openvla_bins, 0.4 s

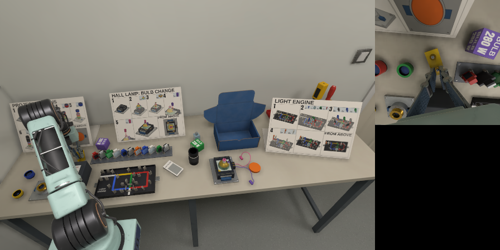R -613 169 1130, 5 74 67, 91 -31 28, 12. Base. Camera 896, -5 -73 -68

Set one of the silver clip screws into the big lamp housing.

128 129 129 128 128 128 23 128 128 128
